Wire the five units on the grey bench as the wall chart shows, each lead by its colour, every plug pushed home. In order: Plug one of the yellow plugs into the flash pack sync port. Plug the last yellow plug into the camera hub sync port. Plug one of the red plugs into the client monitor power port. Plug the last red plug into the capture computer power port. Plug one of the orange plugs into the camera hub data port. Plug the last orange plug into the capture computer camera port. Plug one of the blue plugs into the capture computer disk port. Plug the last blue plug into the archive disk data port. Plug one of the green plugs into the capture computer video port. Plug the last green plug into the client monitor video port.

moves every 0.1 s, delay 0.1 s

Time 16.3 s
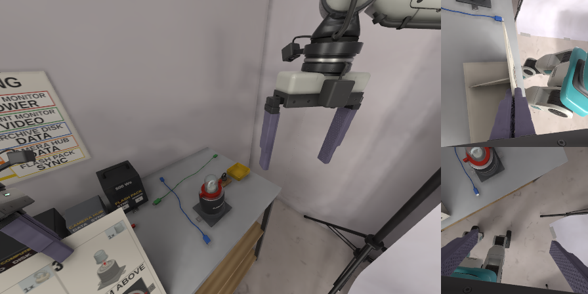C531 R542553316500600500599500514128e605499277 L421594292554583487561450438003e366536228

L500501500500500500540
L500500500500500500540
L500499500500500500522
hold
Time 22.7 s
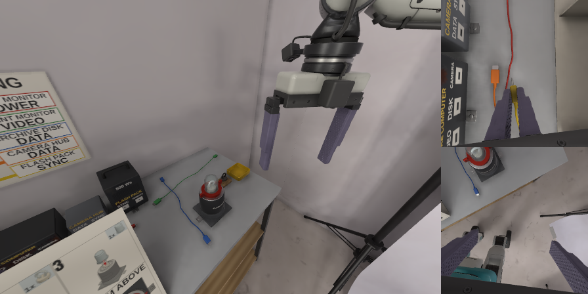C531 R542553316500600500599500514128e605499277 L375640299514596524586500449011e365547215

L532497544500466500500
L532498544501465499500
L531498544501465499500
L531497543501466500500
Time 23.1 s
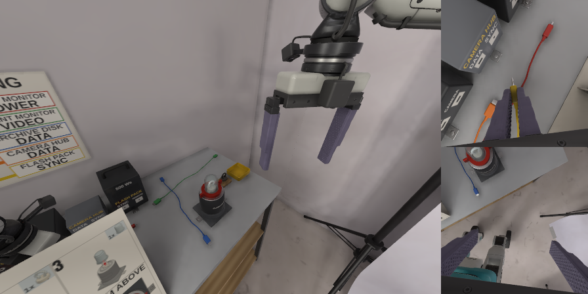C531 R542553316500600500599500514128e605499277 L389639318501596527600500498011e367544237

L531497543500466500500
L530498543500465500500
L530498544501466500500
L528500541501469500500e540500553
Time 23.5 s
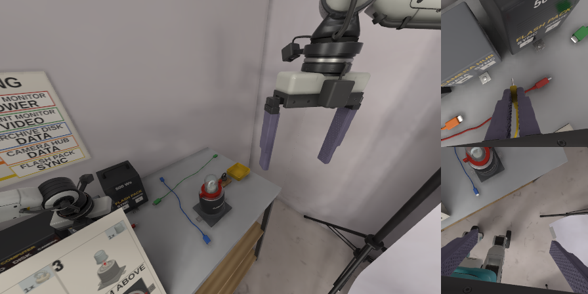C531 R542553315500600500599500514128e605499277 L403638337487596524588500548011e381543264

L515509530501479500500e532506538
L502516519501490500500
L497513508
hold
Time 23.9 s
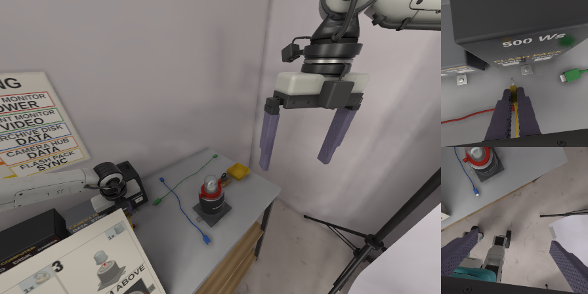C531 R542553315500600500599500514128e605499277 L408643348481596519571500570011e390547274

L499500500
hold
L499500501
L495500504
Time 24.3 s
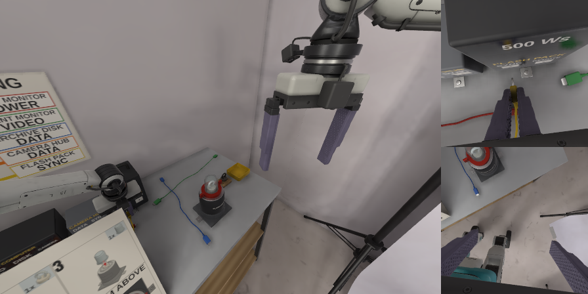C531 R542553315500600500599500514128e605499277 L408643349481596520572500570011e390547274

L492500507
L492500507
L494500506
L495500505
